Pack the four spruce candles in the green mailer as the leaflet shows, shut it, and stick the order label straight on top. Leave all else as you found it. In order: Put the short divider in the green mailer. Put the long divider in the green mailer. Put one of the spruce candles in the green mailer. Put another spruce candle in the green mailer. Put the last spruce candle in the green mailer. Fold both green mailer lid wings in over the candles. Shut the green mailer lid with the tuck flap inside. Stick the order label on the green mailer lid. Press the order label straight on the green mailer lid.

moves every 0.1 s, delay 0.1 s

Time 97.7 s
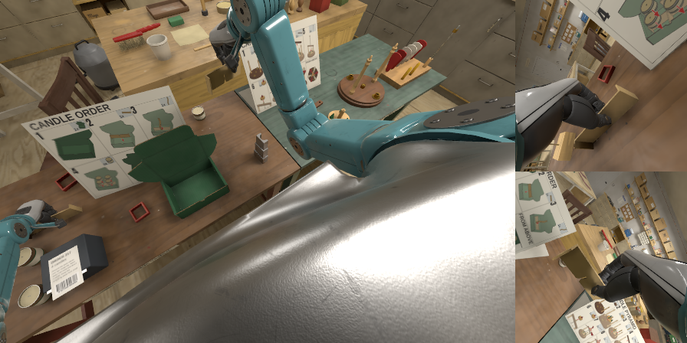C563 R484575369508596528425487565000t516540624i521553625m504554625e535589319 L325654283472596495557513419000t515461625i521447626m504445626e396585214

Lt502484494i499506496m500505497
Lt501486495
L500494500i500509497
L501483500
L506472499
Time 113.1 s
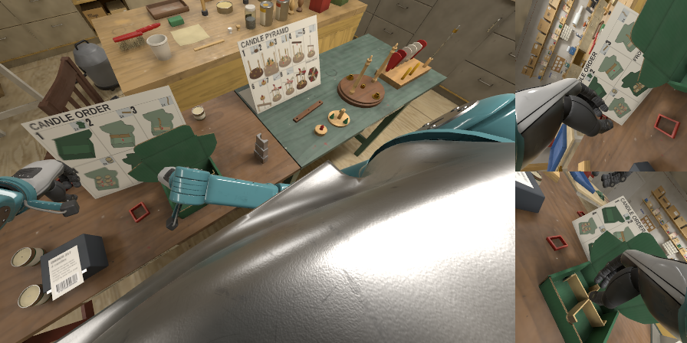C563 R444627298498599512424490564018t515530624i521563626m504564626e532607281 L390600287472596500533509406018t515470625i521437626m504436625e388577199

R503509485497525504500e490498501
R502510489498521503500e490497502
R501509493498516502500e492497501
R501507496499511502500e495498500
hold
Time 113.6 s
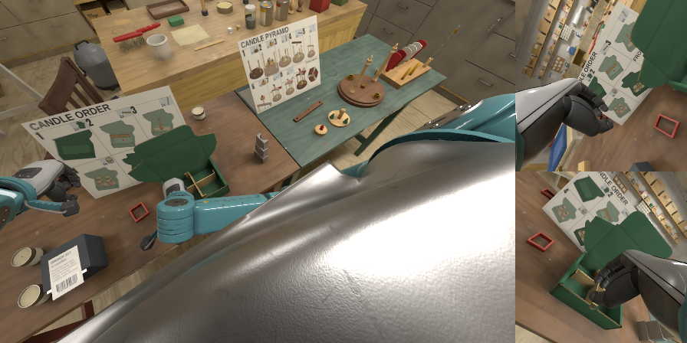C563 R445632292496599509455490589018t515530624i521563626m504564626e528606281 L390600287472596500533509406018t515470625i521437626m504436625e388577199

R500501500
hold
hold
R500509500t500496500i500504500m500504500e501499506
R500519500e502499510
R500525500e504500507
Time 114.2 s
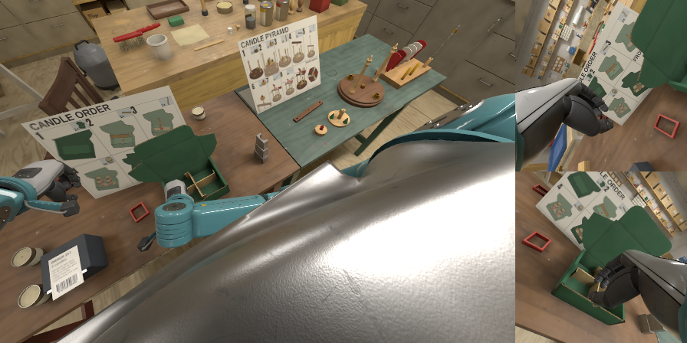C563 R445636292496599510456489589024t515528624i521566626m504566626e528606283 L390600287472596500533509406018t515470625i521437626m504436625e388577199

R500526500499500500500e505501501
R500523500e504501498
R501520500e503502498
R501518500e503502498
R500516500e502501498
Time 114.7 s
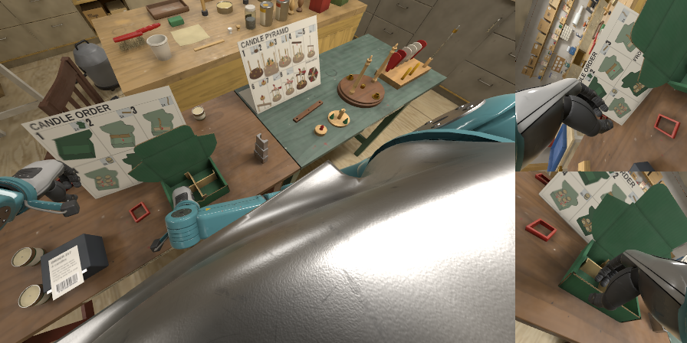C563 R445648292496600509456490589026t515526624i521567626m504567626e530606283 L390600287472596500533509406018t515470625i521437626m504436625e388577199

R500509500
R500503500
hold
hold
Rt500506500i500494500m500494500
hold
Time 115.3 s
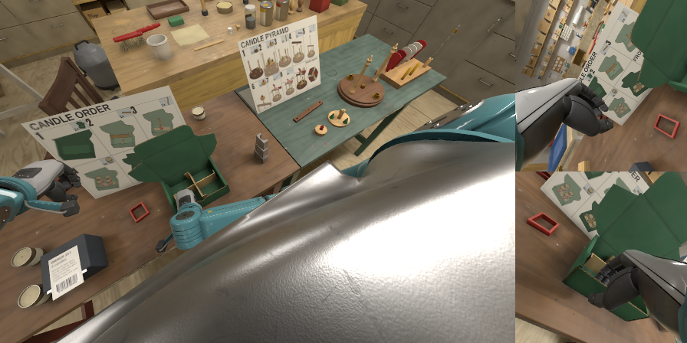C563 R445650292496600509456490589026t515526624i521567626m504567626e530606283 L390600287472596500533509406018t515470625i521437626m504436625e388577199

Ri500494500m500494500
Rt500505500i500494500m500494500
Rt500504500i500494500m500494500
Rt500504500i500494500m500494500
Rt500504500i500493500m500494500
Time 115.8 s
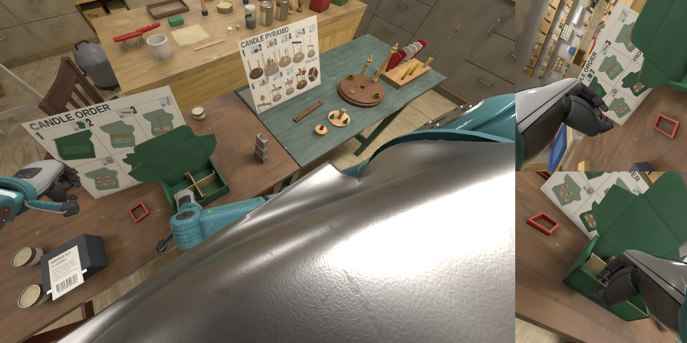C563 R445650292496600509456490589008t515535624i521558626m504557626e530606283 L390600287472596500533509406018t515470625i521437626m504436625e388577199

Rt500504500i500494500m500494500
Rt500505500i500495499
Rt500503499i500496498m500497498
Rt501510496i499493497m501496497
Rt502517493i499489495m501494496
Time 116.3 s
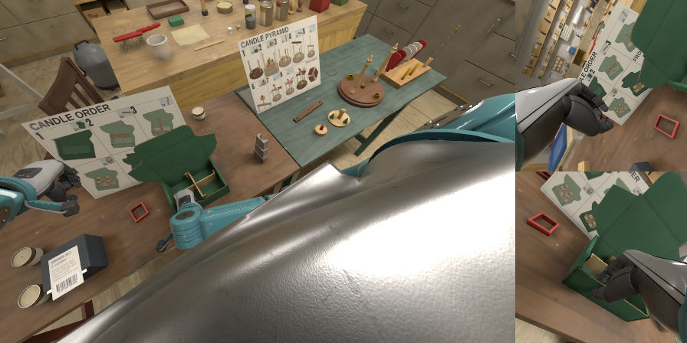C563 R445650292496600509456490589000t515537625i521551625m504553626e530606283 L390600287472596500533509406018t515470625i521437626m504436625e388577199

Rt503520492i499488495m501493496
hold
Rt502518493i498488495
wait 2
R508500504
R516500508
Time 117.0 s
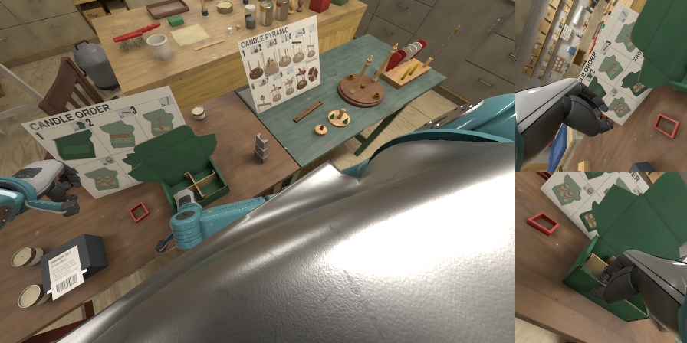C563 R446650292495600509456490589000t515538624i521550625m505553625e531607283 L390600287472596500533509406018t515470625i521437626m504436625e388577199

R521500510
R521499511
R520499511
R520500511
R521500510e520499511
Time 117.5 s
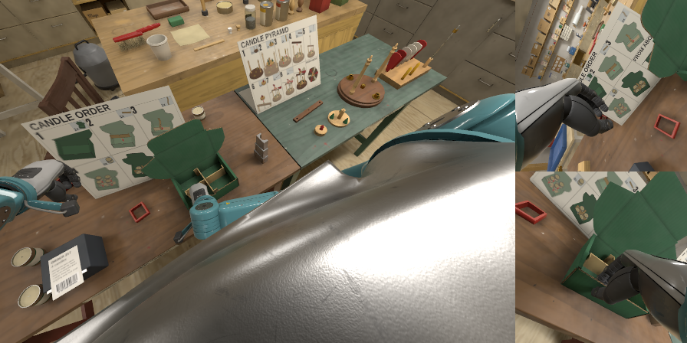C563 R458650298495600509456490589000t514538624i521550625m505553625e542608287 L390600287472596500533509406018t515470625i521437626m504436625e388577199

R521500510
R520500510t504519492i499489495m500492496
R517500509
R510500506
R504500502
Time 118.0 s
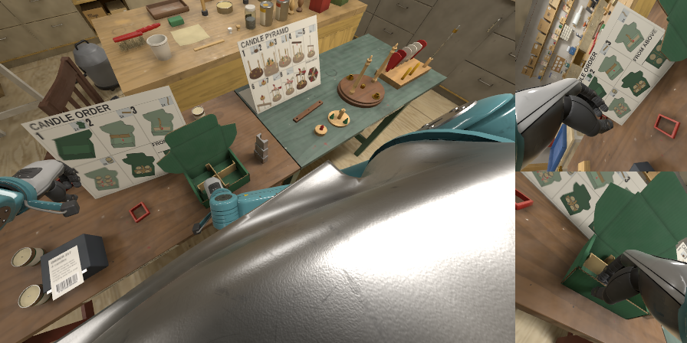C563 R466650302495600509456490589000t515539624i522550625m505553625e551607291 L390600287472596500533509406018t515470625i521437626m504436625e388577199

hold
R500500500
Rt502514495i499492496m500494497
Rt501505499i499497499m500498499
Rt500499500i500501500m500501500
Rt500499500i500501500m500501500
Rt500499500i500502500m500502500
Rt500498500i500502500m500502500
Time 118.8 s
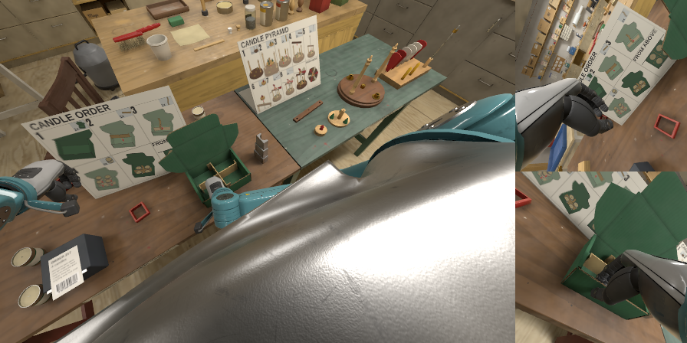C563 R466650302496600509456490589003t515536624i522552625m505555626e552607291 L390600287472596500533509406018t515470625i521437626m504436625e388577199

Rt500495500i500507500m500507500
Rt501492500i500510500m500508500
Rt501495500
Rt500498500
hold
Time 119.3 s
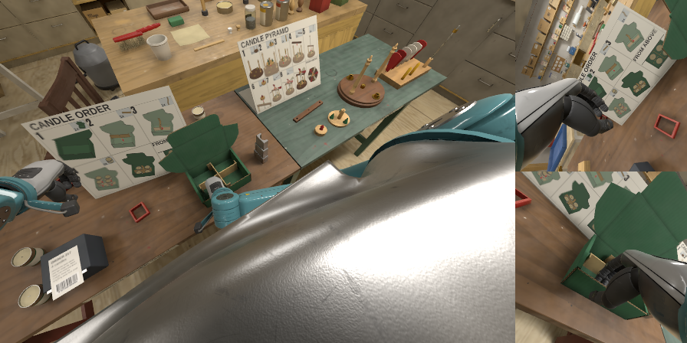C563 R466650302496600509456490589018t515530624i521563625m504563626e552607291 L390600287472596500533509406018t515470625i521437626m504436625e388577199

Ri499501500
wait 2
Lt500501500i500498500m500501500
Lt500510502i499487502m501508494
Lt500525502i497472502m501519476
Lt500536500i496464499m502518461
Lt501533497i495470496m501510460
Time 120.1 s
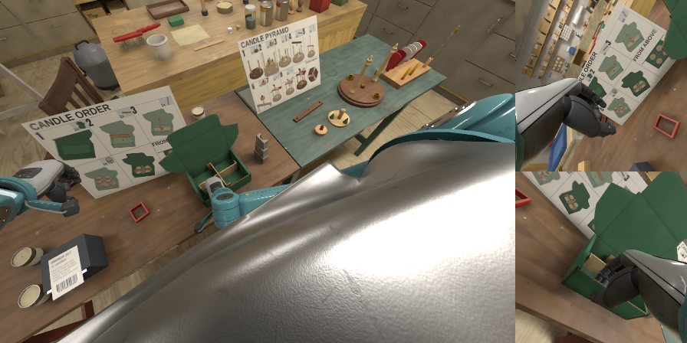C563 R466650302496600509456490589018t515530624i521563625m504563626e552607291 L390600287472596500533509406043t515491627i519411628m505454603e388577199

Lt500521496m501503475
hold
Lt500504499m500500494
hold
R500494500 Lt500491501i499505501
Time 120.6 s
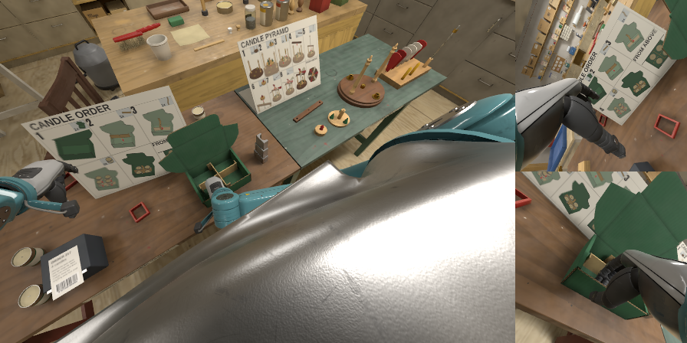C563 R466650302496600509456490589018t515530624i521563625m504563626e552607291 L390600287472596500533509406072t515512623i516394624m506456575e388577199

R500482500 Lt500488501i499511501
R499472499501497498500 Lt500487501i500511501
R497468498502491495500e491496513 Lt500490500
R494468497502487493500e486494516 Lt500496499i500503500
R490469495502485492500e480493515 Lt500504499i500506501m500500499
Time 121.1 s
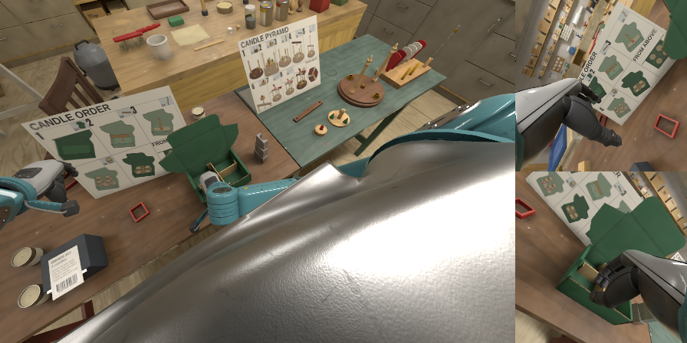C563 R465635301501599511444492582018t515530624i521563625m504563626e548605296 L390600287472596500533509406050t515497625i515407625m506456574e388577199

R484472490503484492500 Lt500502499i500503500m501500500
R479477486504483491500 Lt500496500i500503500
R474484483504483491500 Lt500489500i500506500m500500498
R471492482504483492500 Lt500499500i500499500m499500500
R470499481505483493500 Lt500502500
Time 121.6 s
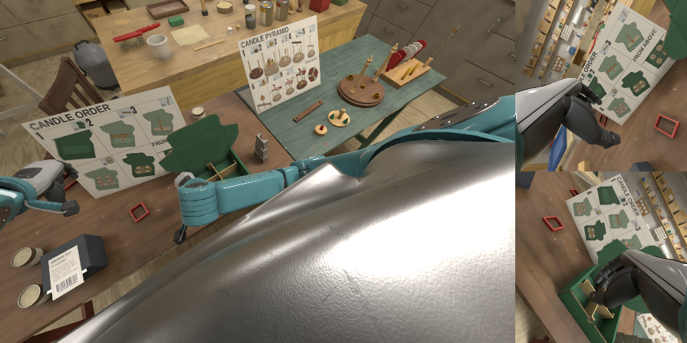C563 R453626294512597521420497560018t515530624i521563625m504563626e532602298 L390600287472596500533509406044t515494625i515412626m506456573e388577199

R471503482505483493500 Lm500500501
R475504484505486494500e476491499
R481502487504489496500
R488500492502493498500
hold
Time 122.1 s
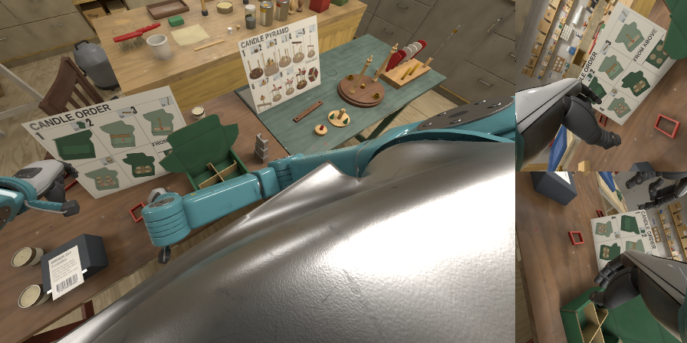C563 R443627288515594530410500544018t515530624i521563625m505563626e520598297 L390600287472596500533509406049t515497625i515410625m506456574e388577199

hold
hold
B500502500
B501508500
B502517500
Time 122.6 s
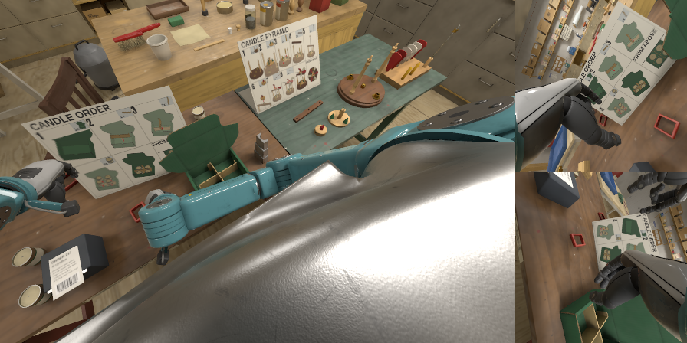C563 R442627287514594530410500543018t515530624i521563625m504563626e520598297 L389600287472596500533509406049t515497625i515410625m506456574e388577198

B502526501
B502534501
B503542501
B504549501
B505554501
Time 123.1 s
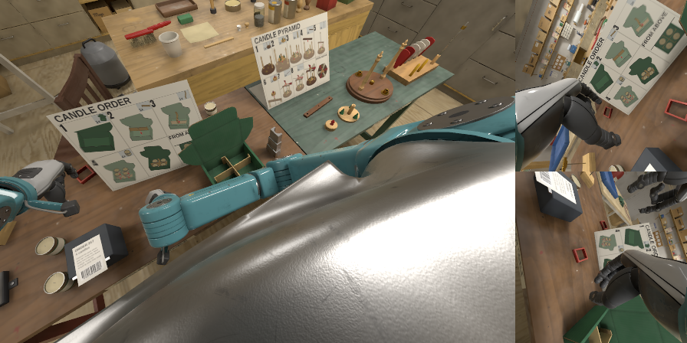C563 R442627287514594530410500543018t515530624i521563625m504563626e520598297 L389600287472596500533509406049t515497625i515410625m506456574e388577198

B505559501
B505564501
B506567501
B506568501
B506569502
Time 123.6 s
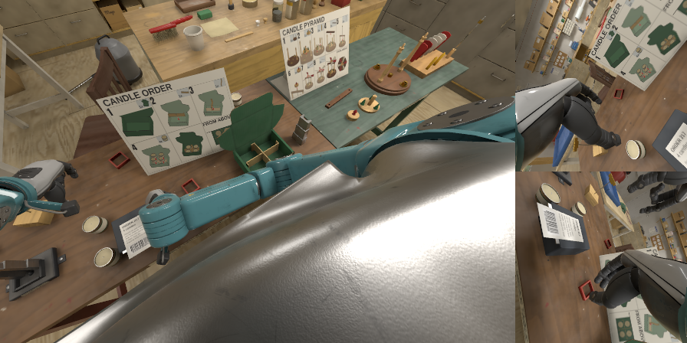C563 R443627288514594530410500543018t515530624i521563625m505563626e520598297 L390600287472596500533509406049t515497625i515410625m506456574e388577199

B505569502
B505567501
B505565501
B505561501
B505556501
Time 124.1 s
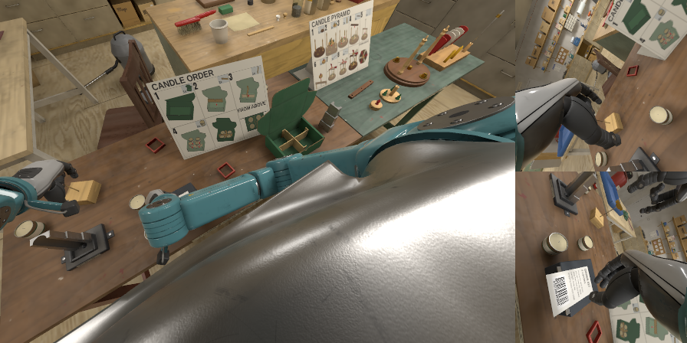C563 R443627288514594530410500543018t515530624i521563625m505563626e521598297 L390600287472596500533509406049t515497625i515410625m506456574e389577199

B505550501
R501500500 B504544501
B503537501
B502529501
B501520500
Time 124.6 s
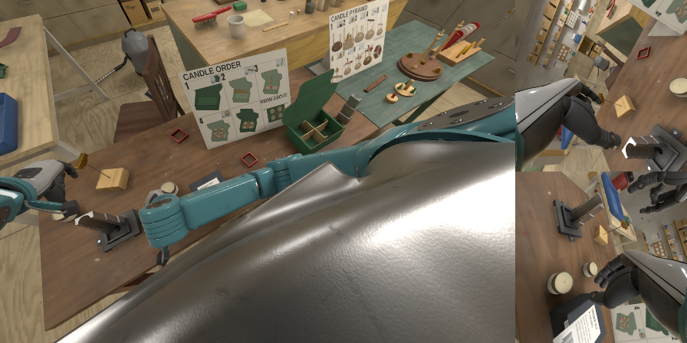C563 R443627288515594530410500543018t515530624i521563625m505563626e521598297 L390600287472596500533509406049t515497625i515410625m506456574e389577199

B501511500
hold
hold
hold
hold
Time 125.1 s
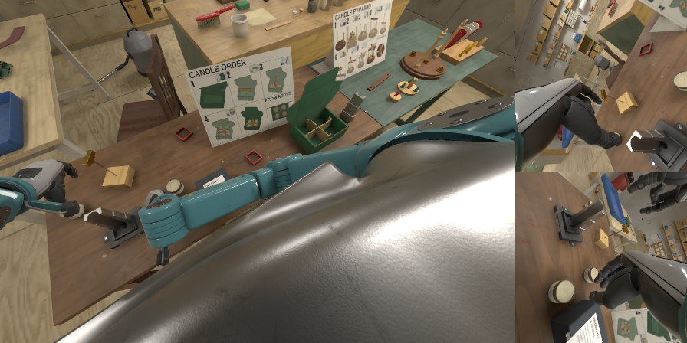C563 R443627287514594530410500543018t515530624i521563625m504563626e520598297 L390600287472596500533509406049t515497625i515410625m506456574e388577198

hold
hold
hold
hold
Rt500497501i500505501m500498498
Rt500486502i499517503m500488488
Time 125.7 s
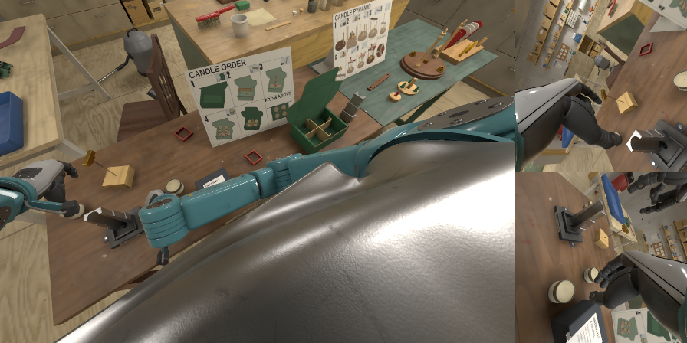C563 R443627287514594530410500543019t515530624i521564625m505563625e520598297 L390600287472596500533509406049t515497625i515410625m506456574e388577199

Rt500471502i497532502m501481471
Rt501464499i495534498m502481461
Rt501470496i496526495m501494465
Ri497513496m501498480
Rm500499491
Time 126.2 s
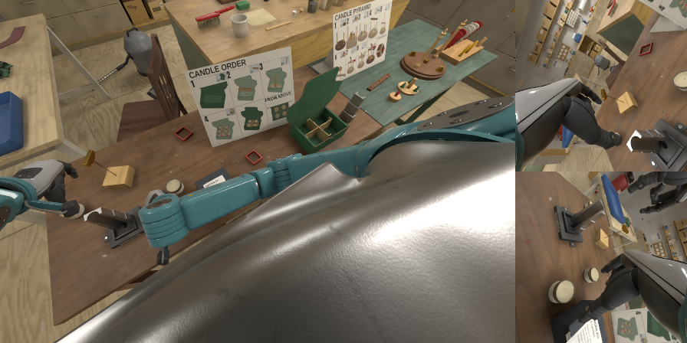C563 R443627287514594530410500543068t516490624i516601625m506544580e520598297 L390600287472596500533509406049t515497625i515410625m506456574e388577199

Rm500500494
hold
Rt500508501i500495501 L497501500
Rt500511501i500489501 L489505500499501500500
Ri500487501 L480511501499503500500
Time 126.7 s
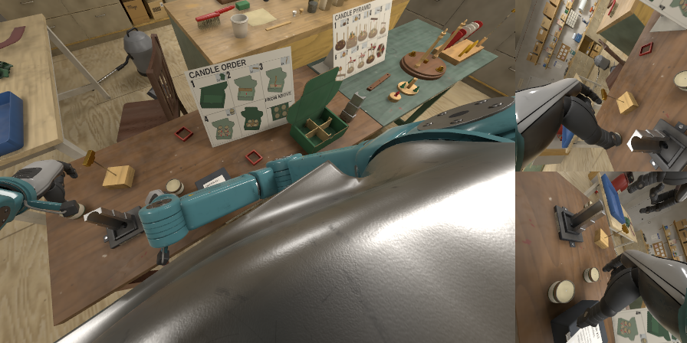C563 R443627287514594530410500543062t516495624i515599626m506544574e520598297 L388601287472596499533509406049t515497625i515410625m506456574e388577198

Rt500508501 L470516502498505501500
Rt500506501i500501500 L462519502498506501500
Rt500503501i500501500 L458521502498506501500
Rt500504500i500496500 L457522502498506501500
Rt500511500i501486500m500500498 L457522502498506501500
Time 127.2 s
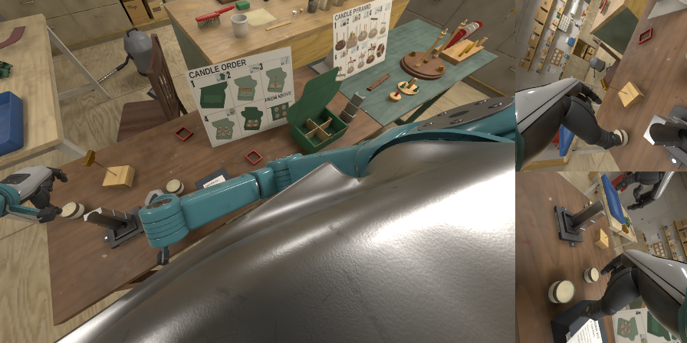C563 R443627287514594530410500543050t516503625i515591626m506544574e520598297 L368611288470595498523505403049t515497625i515410625m506456574e386574194

Rt500518499i501481499m500500497 L457522502498506501500
Rt499498500i499503500m500500501 L457522501498506501500
L457521502498506501500
L459520502498506501500
L464518502498505502500
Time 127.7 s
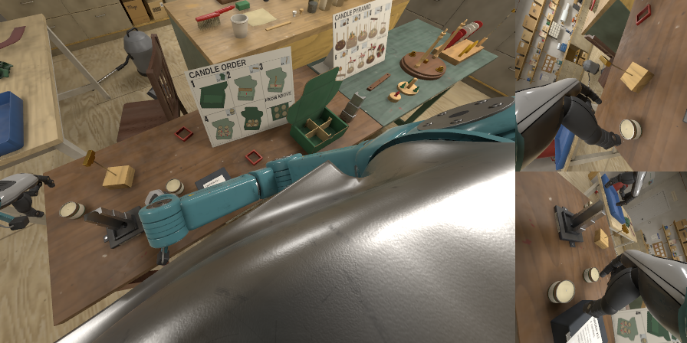C563 R443627287514594530410500543046t515505625i515589626m506544574e520598297 L346622289469595497512501401049t515497625i515410625m506456574e385572199

L472514501499504502500
L481510501
L491505500
hold
hold
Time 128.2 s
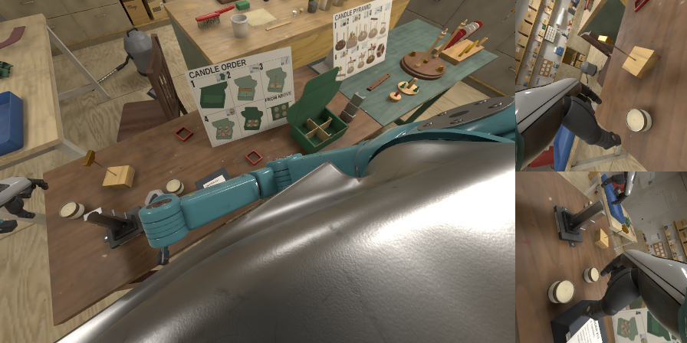C563 R443627287514594530410500543048t515504625i515590626m506544574e520598297 L337627290468595498508500400049t515497625i515410625m506456574e385572204

hold
R501513500 L500510500499501500500
R501526500 L500520500
R502536500 L500529500
R502538499 L499532500
R501534499 L500531500
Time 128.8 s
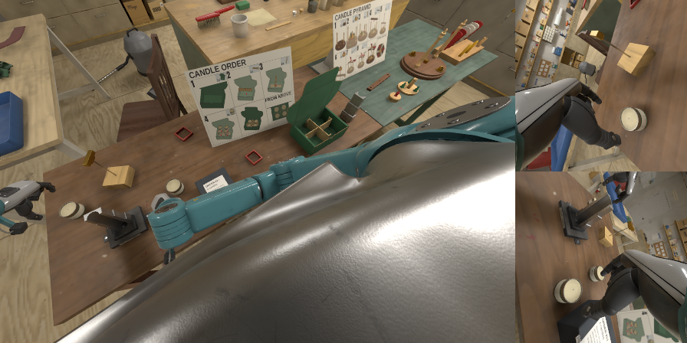C563 R443638287515594530410500543048t515504625i515590626m506544574e524601295 L337636290468595497507499400049t515497625i515410625m506456574e388576207

R501528499 L500526500
R500523500 L500522500
R500519500 L500520500
R500511500e501500501 L500518500
R500504500 L500515500
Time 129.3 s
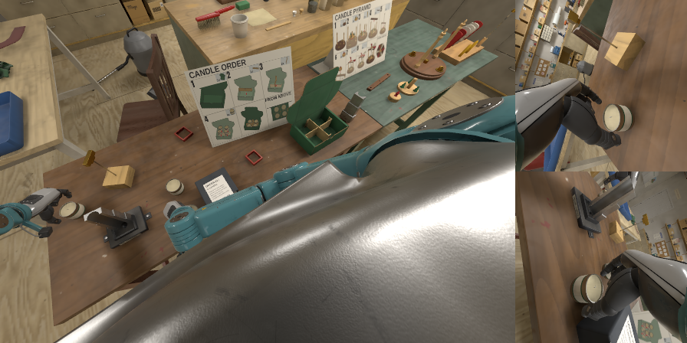C563 R443651287515594530410500543048t515504625i515590626m506544574e525602293 L337649290468595497507500400049t515497625i515410625m506456574e391580212

L500509500
hold
hold
hold
Rt500503500i500498500 Lt500496500i500505500
hold
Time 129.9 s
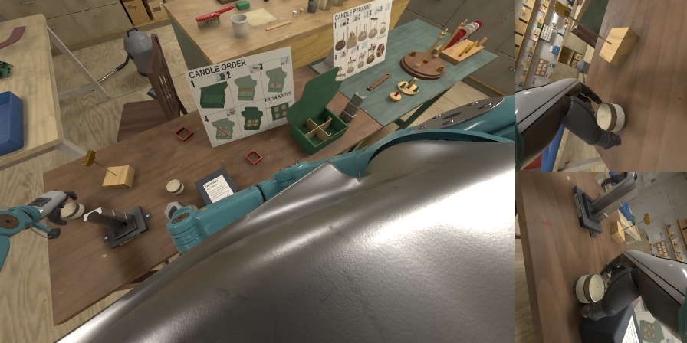C563 R443652287514594530410500543048t515504625i515590626m506544574e525602293 L337652290468595497507500400048t515496625i515410625m506456574e392580213

Lt500496500i500505500
Rt500503500i500498500 Lt500496500i500505500
Lt500496500i500505500
Rt500503500i500498500 Li500505500
Ri500498500 Lt500497500i500505500
Rt500502500i500498500 Lt500497500i500505500
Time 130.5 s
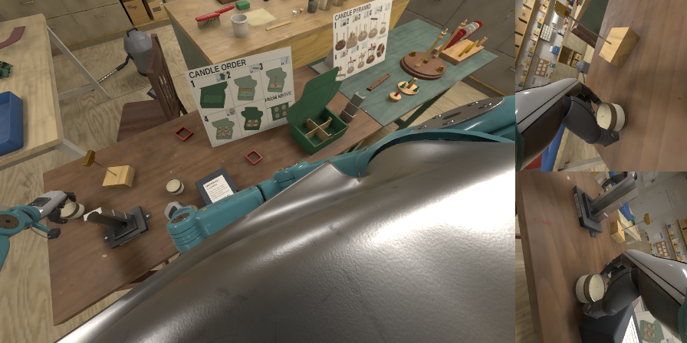C563 R443652287514594530410500543042t515509625i515587626m506544574e525602293 L337652290467595497507500400038t515490625i515419625m506456574e392580213

Rt500502500i500498500 Lt500496500i500505500
Rt500502500i500497500 Lt500496500i500505500
Rt500503500 Lt500499500i500502500
Ri500497500 Lt500494499i500507499m500500499
Rt500503500i500497500 Lt501489499i501512498m500500497
Rt500503500i500496500 Lt501487499i501513498
Ri500496500 Lt501485499i502514498m500500497
Rt500499500i500495500 Lm500500497
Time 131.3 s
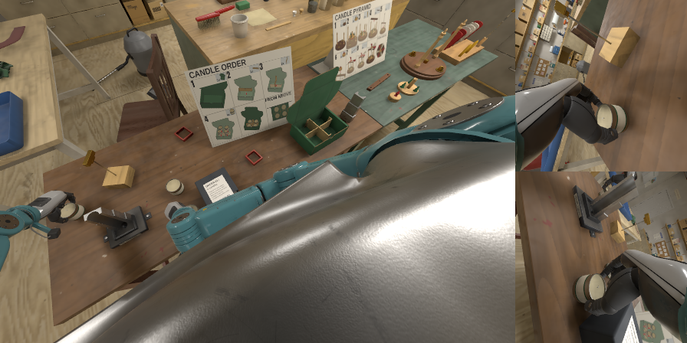C563 R443652287514594530410500543034t515513625i515580626m506544574e525602293 L337652290467595497508500400032t515487624i515424625m506456571e392580213

Rt501502499i501497499 Lm500500497
Rt501507499i501492499m500500498 Lm500500497
Rt501514498i501489498m500500497
Ri501488498 Lm500500497
Rt500515498i501486498m500500497
Rm500500497
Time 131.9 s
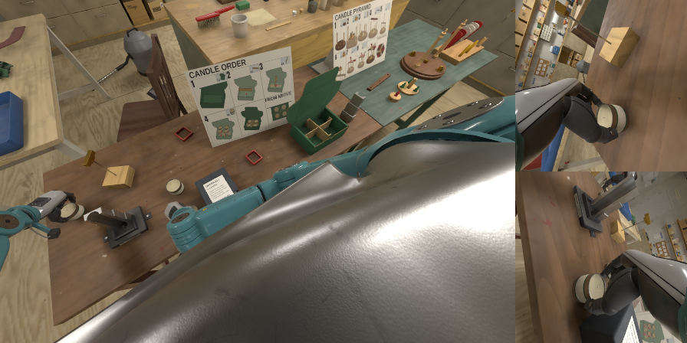C563 R443652287514594530410500543032t515514624i515578625m506544571e525602293 L337652290467595497508500400032t515487625i516424625m506456566e392580213

Rm500500497 Lm500499497
Rm500500497
hold
R500493500m500500497 L500494500
R500482500 L500483500
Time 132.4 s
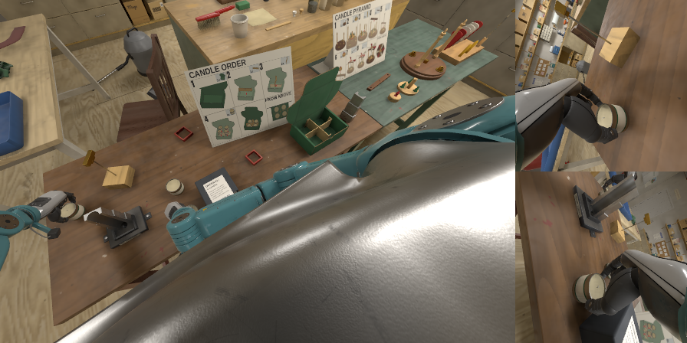C563 R443651287514594530410500543031t515515624i515578625m506544567e525602293 L337651290468595497507500400032t515487625i516424625m506455563e391580213

R500469501499496500500t501514498m500500497 L504470500
R500458503499489500500 L512461500
R500451509500484500500m501501497e502487529 L521457499
R500449516500482500500e501482535 L529457498
R498452525500482500500e504479537 L534458497
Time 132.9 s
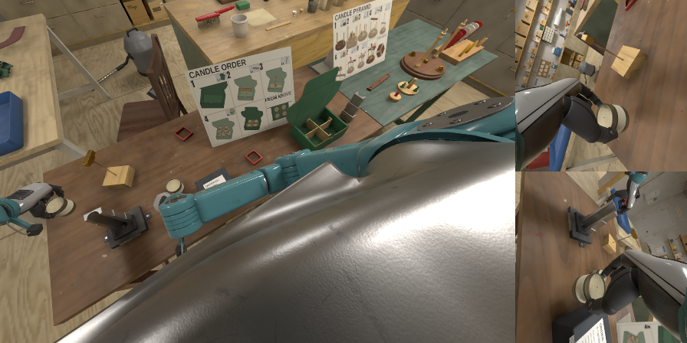C563 R443629291508595531403500524032t515515624i515578625m507545563e526597304 L345632289467594497508500400032t515486625i516423625m506455563e387576201

R497460533500482500500e508477537 L537459497
R497476534500484500500 L539461498
R498495529500487500500 L541463498
R498505519500492500500 L542465498e495490494
L543466497
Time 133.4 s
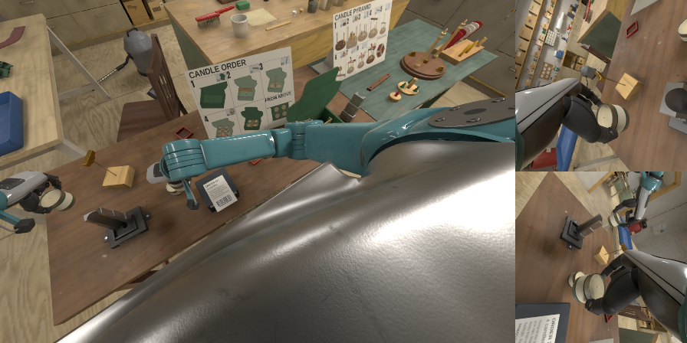C563 R441620306499595532400500498032t515515624i515578625m507545563e531588318 L367610288467594497508500400032t515486625i516423625m506455563e385571193

L545469497
L545472497
L541480498
L533492498
R500500500 L521499499
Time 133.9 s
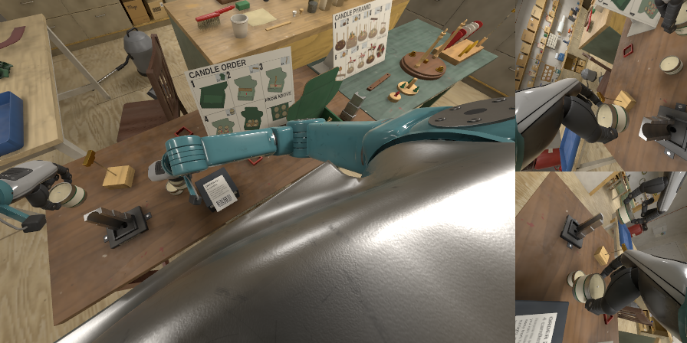C563 R441620306499595532400500498032t515515624i515578625m507545563e532588318 L387600286467594498508500400032t515486625i516423625m506455563e384571196

L509501500
hold
hold
L500499500
B500498500
B499493500
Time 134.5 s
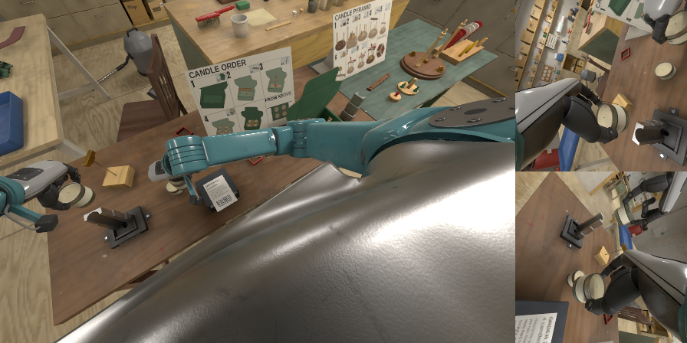C563 R441620306499595532400500498032t515515624i515578625m507545563e532588318 L389600286468595497508500400032t515486625i516423625m506455563e385572197

B498485500
B497477500
B497470500
B496463500
B495456500
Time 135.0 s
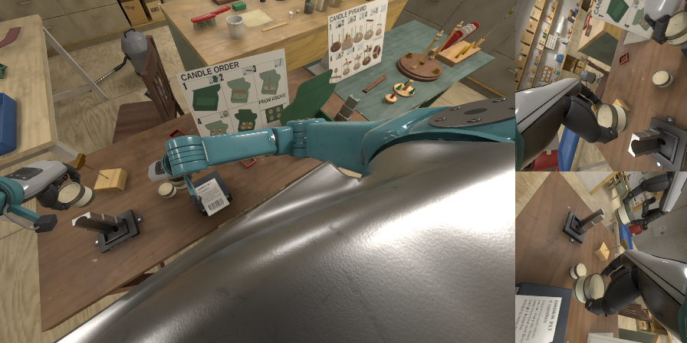C563 R441620306499595533400500498032t515515624i515578625m507545563e534588319 L389600286468595497507500400032t515486625i516423625m506455563e387571198

B494450500
B494445500
B494441499
B493437499
B492434500
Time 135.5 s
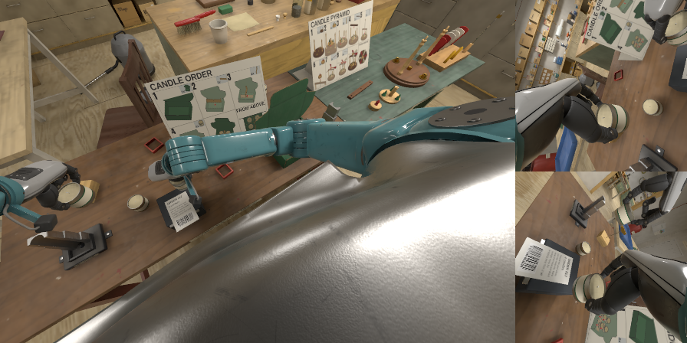C563 R441620306499595532400500498032t515515624i515578625m507545563e535588320 L389600286468595497508500400032t515486625i516423625m506455563e388571198

B492432500
B492430500
B493429500
B493430500
Lt502486498i500514498 B492431500
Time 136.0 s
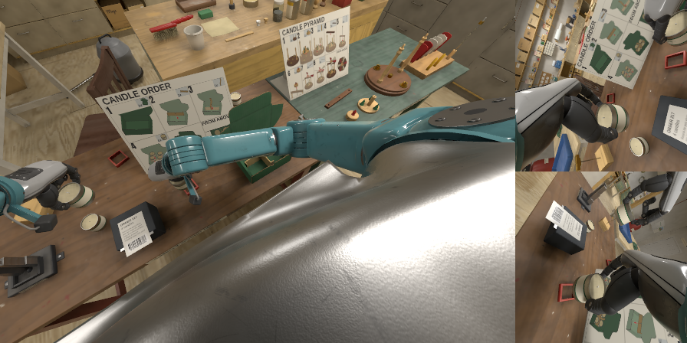C563 R441620306499595532400500498032t515515624i515578625m507545563e535588320 L389600286468595497508500400032t515486625i516423625m506455563e388571198

B492433500
B493436499
B493440499
B494444500
B494450500
